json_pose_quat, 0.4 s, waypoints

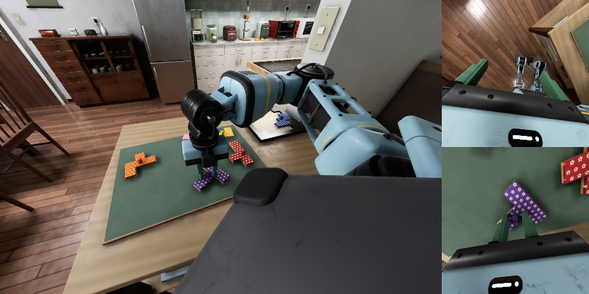R 390 -274 35, -1 0 -100, -65 -76 0, 28. L 361 246 287, 0 0 -100, 0 -100 0, 110. Base. Head -55 42. Camera 199 -69 391, 43 -61 -67, -82 -57 0
{"right": {"position": [0.390, -0.274, 0.035], "rotation": [0.000, -0.939, 0.345, 0.004], "gripper": 0.028}, "left": {"position": [0.361, 0.246, 0.287], "rotation": [0.001, 1.000, 0.001, -0.001], "gripper": 0.110}, "base": [0.000, 0.000, 0.000], "head": [-0.961, 0.732]}

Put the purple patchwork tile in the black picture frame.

{"right": {"position": [0.389, -0.274, 0.037], "rotation": [0.001, -0.938, 0.347, 0.001], "gripper": 0.000}, "left": {"position": [0.360, 0.246, 0.287]}}
